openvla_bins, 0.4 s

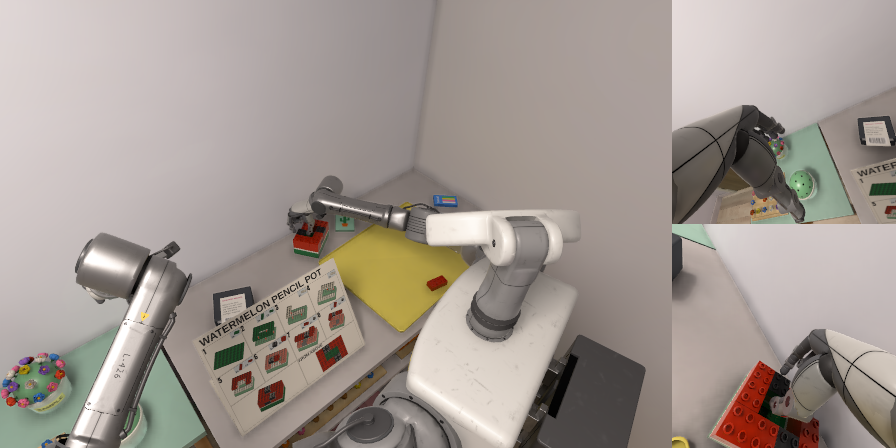R -128 25 1502, 0 73 68, -96 -20 22, 23, tips 14 23 134, 18 77 136, 7 48 70, -11 46 62. L -384 154 766, 1 73 68, 79 41 -46, 104, tips 9 10 133, 25 -112 135, 6 -113 135, -11 -113 131. Base. Camera 1913, -1 -73 -68

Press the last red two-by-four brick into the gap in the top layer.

128 93 95 128 128 128 60 129 129 128 128 128 128 128 128 133 128 127 132 128 128 128 128 128 128 255 128 128 128 128 128 128 128 128 128 128 128 128 128 128 128
